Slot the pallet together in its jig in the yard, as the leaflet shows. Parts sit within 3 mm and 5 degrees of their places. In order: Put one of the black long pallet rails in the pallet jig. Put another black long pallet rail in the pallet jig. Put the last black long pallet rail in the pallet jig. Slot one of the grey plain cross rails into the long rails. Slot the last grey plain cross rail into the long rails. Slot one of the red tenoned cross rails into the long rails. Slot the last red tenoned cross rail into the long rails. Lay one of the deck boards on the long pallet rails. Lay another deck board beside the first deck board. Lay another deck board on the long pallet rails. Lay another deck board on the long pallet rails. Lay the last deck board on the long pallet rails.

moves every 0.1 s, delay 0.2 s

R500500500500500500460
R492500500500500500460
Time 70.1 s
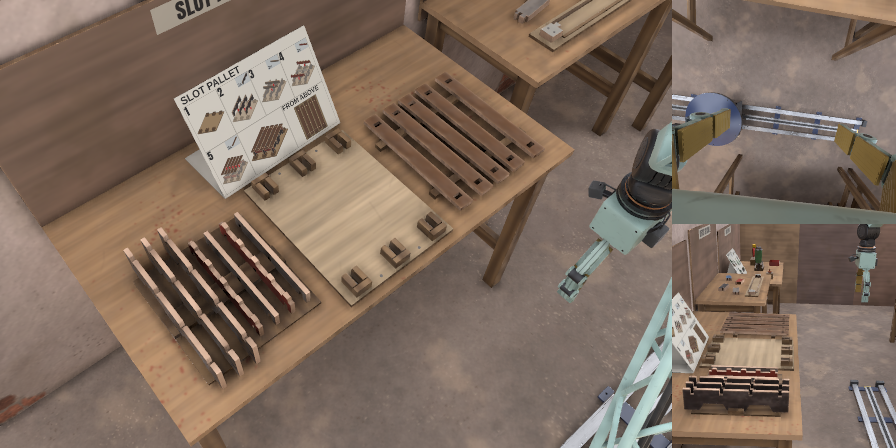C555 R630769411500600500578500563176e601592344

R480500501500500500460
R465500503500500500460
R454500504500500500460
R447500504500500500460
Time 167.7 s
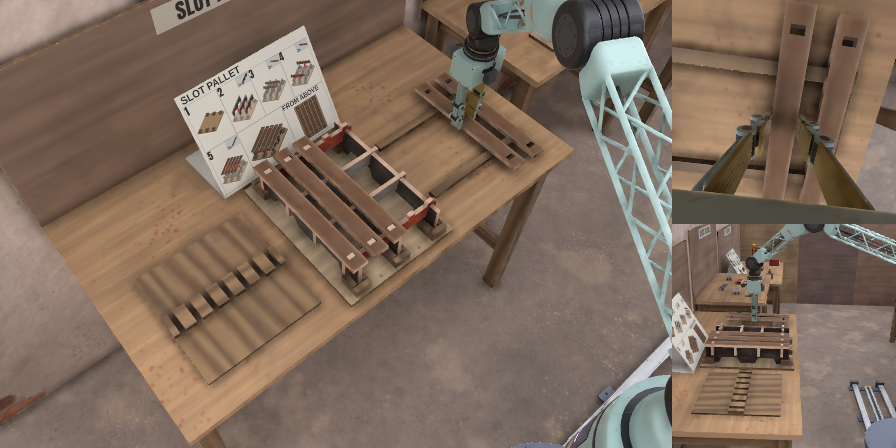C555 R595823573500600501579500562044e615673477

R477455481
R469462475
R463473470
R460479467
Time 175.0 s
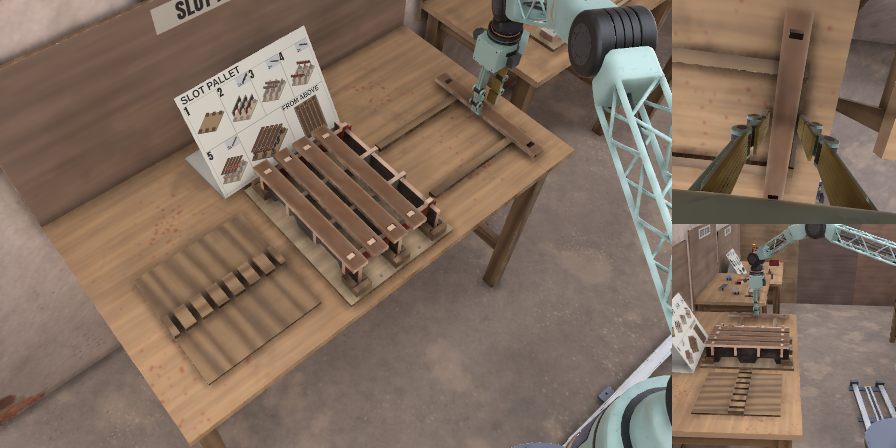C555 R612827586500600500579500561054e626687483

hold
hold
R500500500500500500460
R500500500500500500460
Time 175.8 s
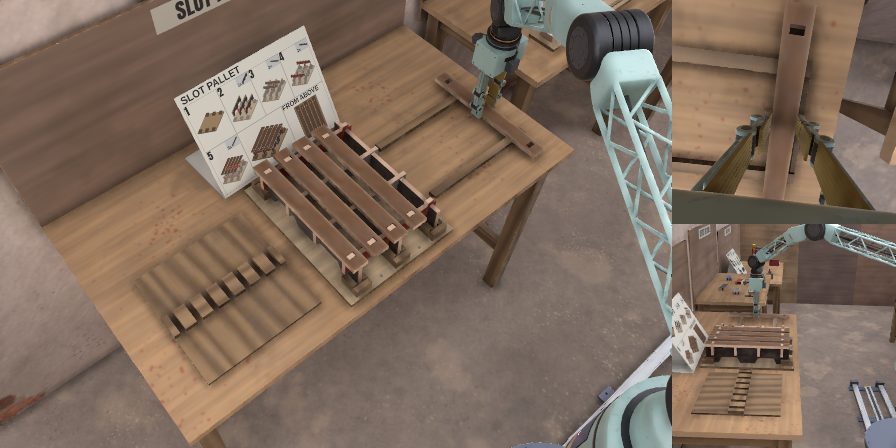C555 R612829586500600500579500561044e626688483

R500498500500500500490
R500489500500500500490
R499476499
R494462495
R487456489
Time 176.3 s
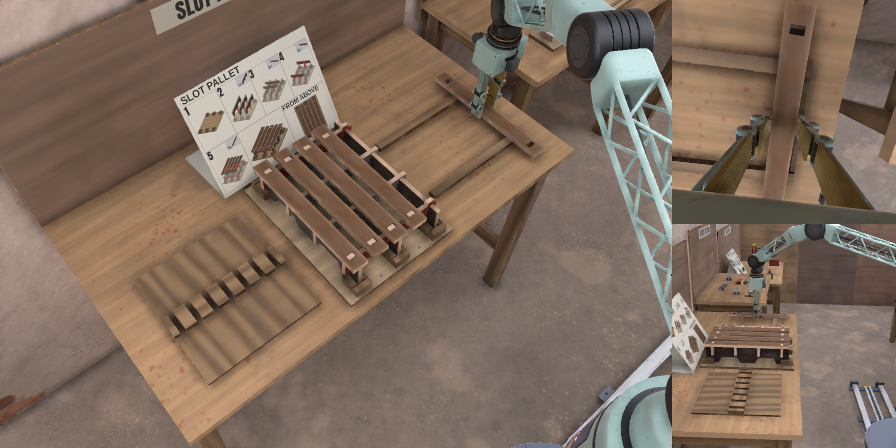C555 R612826586499600500579500561044e626684482

R479457483
R472463477
R466472473
R463478470498499499500
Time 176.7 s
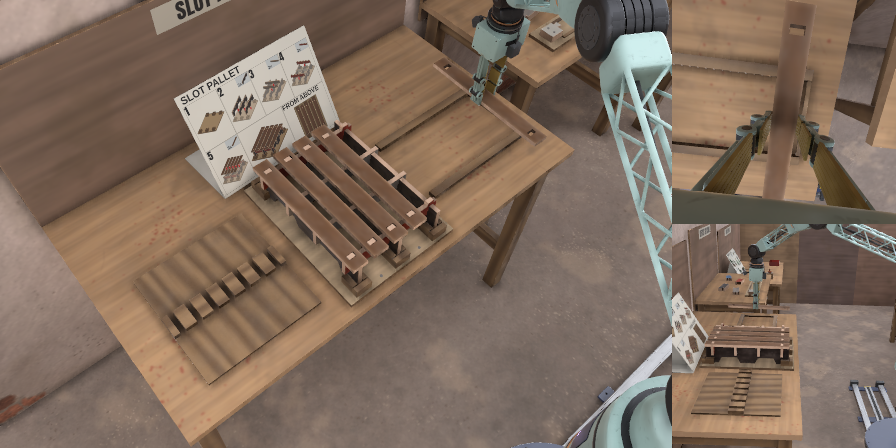C555 R604806579499600502579500561044e621666475

R460484468
R460489466
R459492466
R459495467
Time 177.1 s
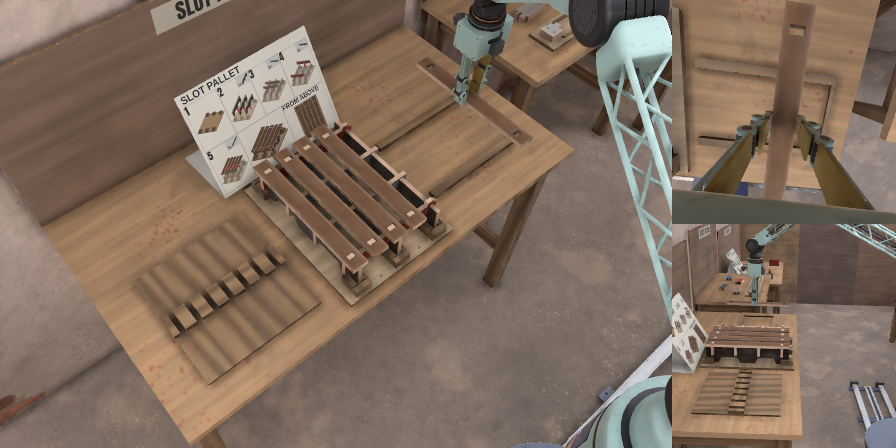C555 R589799568500600501579499562044e611653467

R459498466
R459499466
R459499466
R459500467
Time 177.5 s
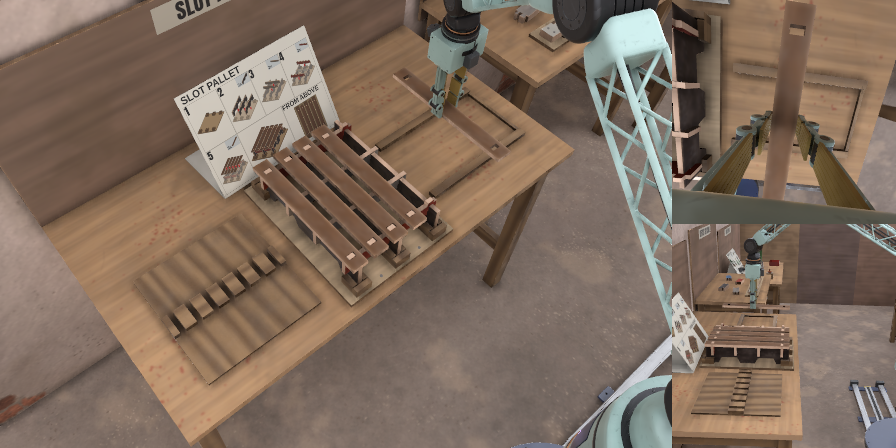C555 R571798553501600501579499562044e600645459

R459500467499499501500
R459500467
R460501466
R460501467
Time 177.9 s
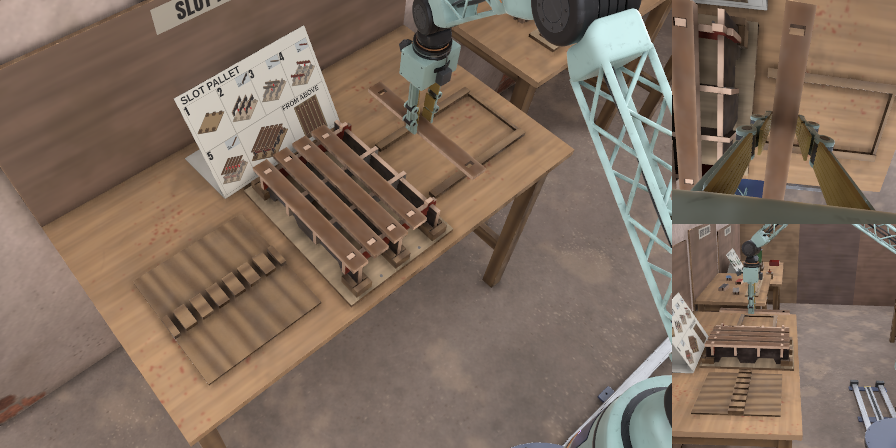C555 R551798537500600501578499562044e589640452

R462503469
R467506472
R477510481
R488511490
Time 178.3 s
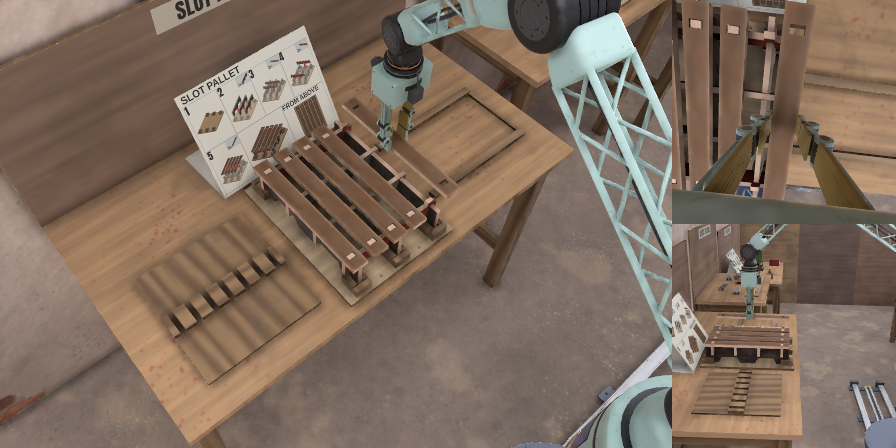C555 R536799525500600501578499562044e578638445

R496507496
R500502499
hold
hold
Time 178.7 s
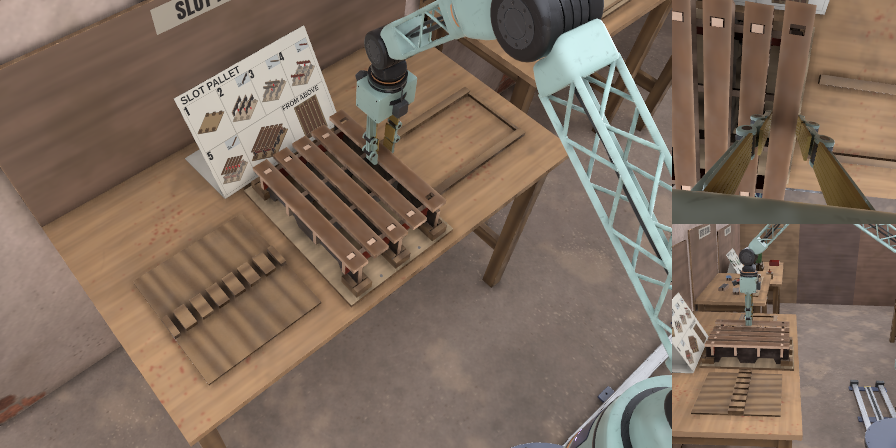C555 R531803521500600500578500562044e576640445

hold
R500501500
R500504500
R500505500
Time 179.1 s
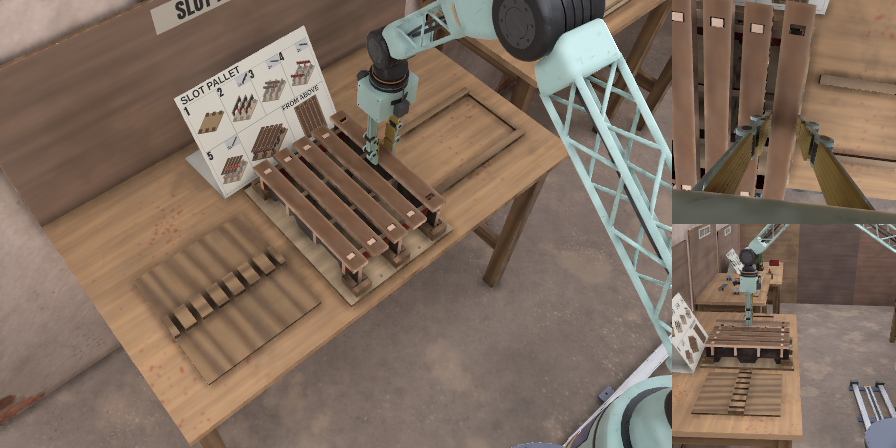C555 R531803521500600500578500562044e576640445

R500505500
R500504500
R500505500
R500505500
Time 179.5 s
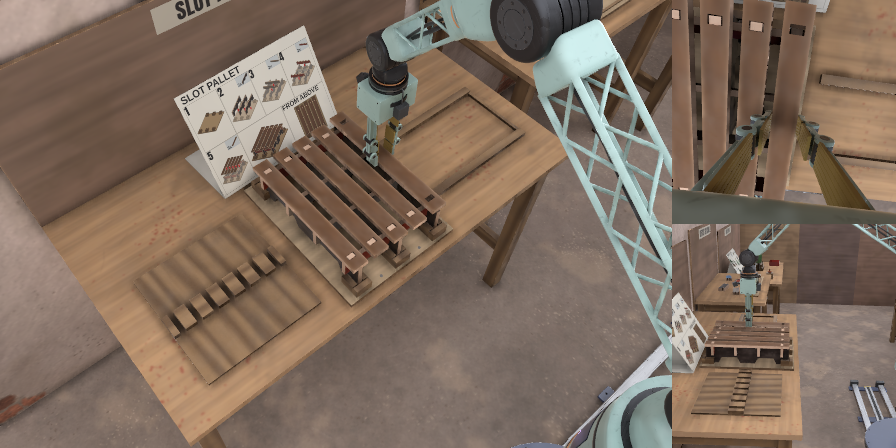C555 R531805522500600500578500562044e575642446

R500504500
R500502500
hold
hold
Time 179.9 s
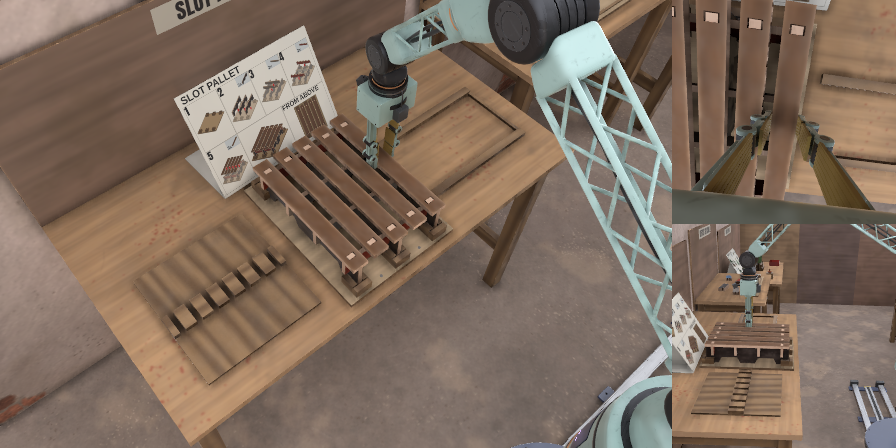C555 R531807521500600500578500562044e575643446

R500501500500500500510
R501499500500500500505
R501490500
R500478500500500500536
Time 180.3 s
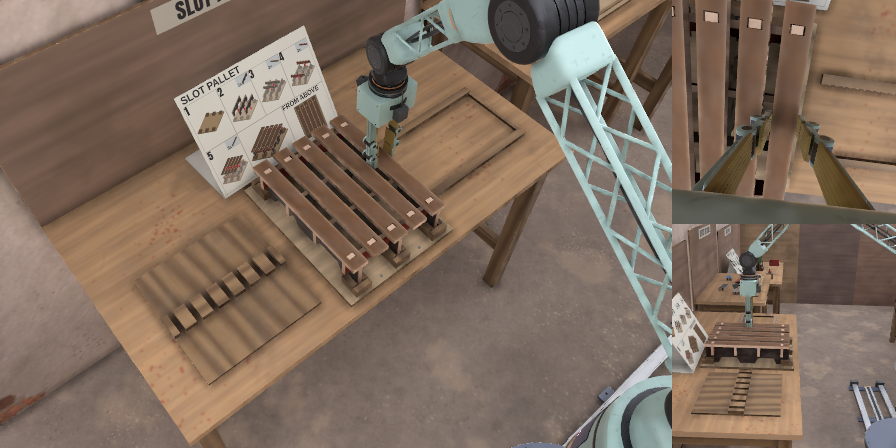C555 R531807522500600500578500562054e575643446

R501465499
R502457498
R505452494
R508454490
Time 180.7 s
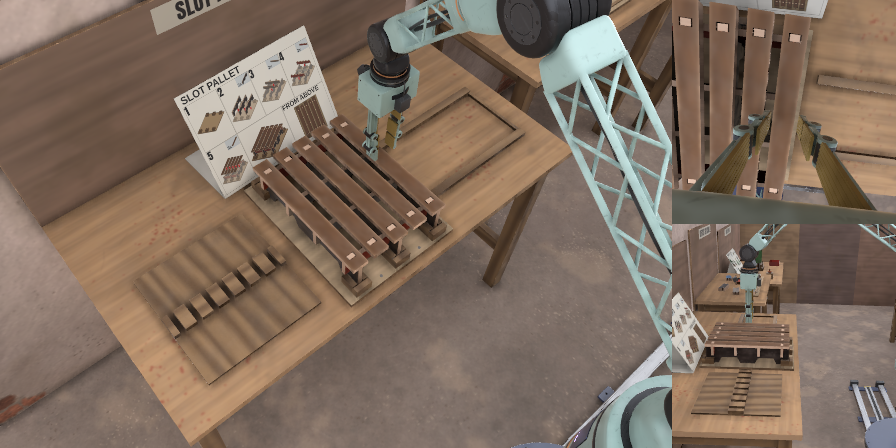C555 R532790521499600501578500562069e578634442

R514462483
R518471478
R517483479
R513493484
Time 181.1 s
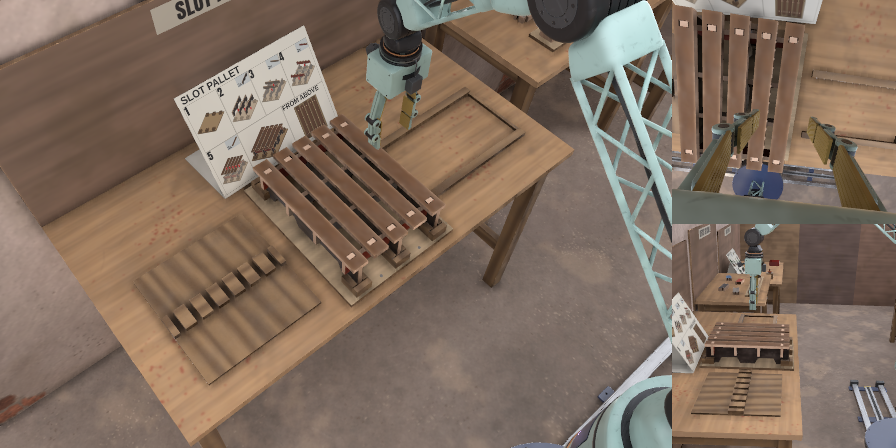C555 R537776514499600501578500562090e584620432

R507500492
hold
R500500500
hold
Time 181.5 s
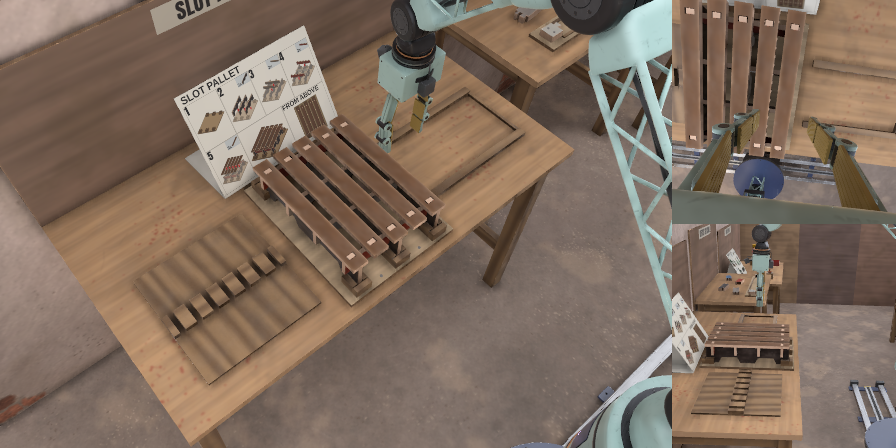C555 R540775510499600501578500562090e587616430

hold
hold
hold
hold
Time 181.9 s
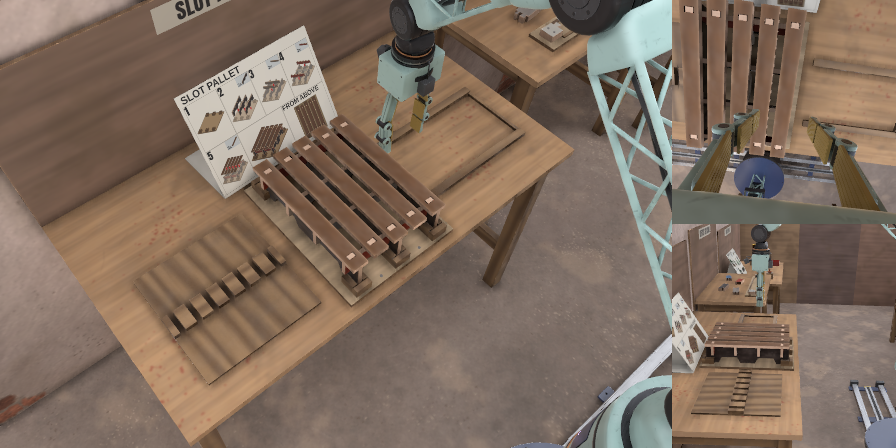C555 R540775510500600500578500562090e586616430

hold
hold
hold
hold
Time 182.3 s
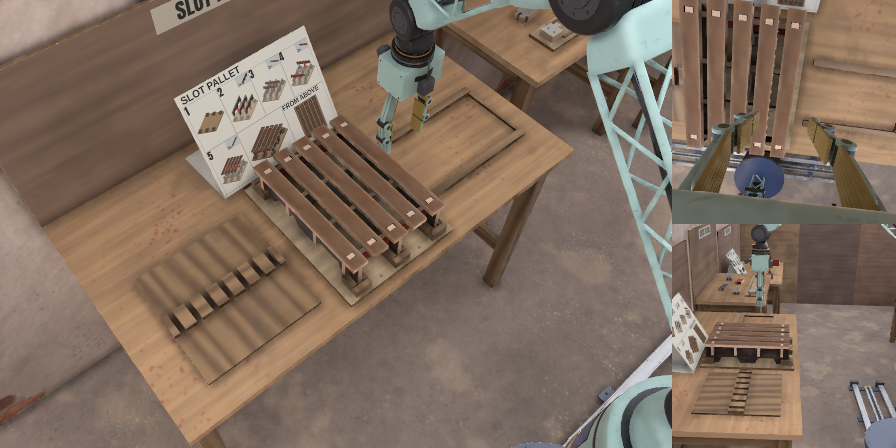C555 R540775510500600500578500562090e586616430

hold
hold
hold
hold
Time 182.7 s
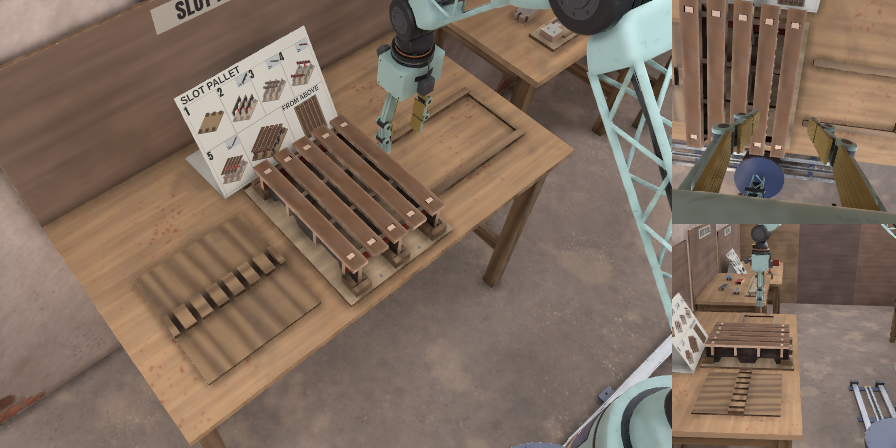C555 R540775510500600500578500562090e586616430

done
